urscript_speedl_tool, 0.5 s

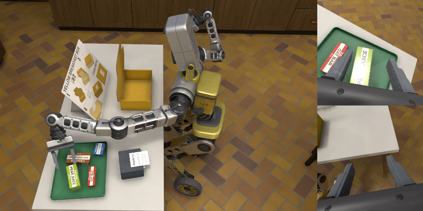R 167 1112 1548, -74 67 -4, -5 0 100, 60. L -398 1153 609, 25 64 -72, -95 0 -32, 64. Base. Camera 1287, 1 77 64, 100 -2 0

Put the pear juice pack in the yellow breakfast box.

speedl(in_tool([0.000, 0.000, 0.000, 0.00, 0.00, 0.00]), a=5) # right
rq_move(116) # right
speedl(in_tool([-0.023, -0.008, 0.057, 0.01, 0.00, -0.01]), a=5) # left
rq_move(107) # left
set_base([0.000, 0.000, 0.000])
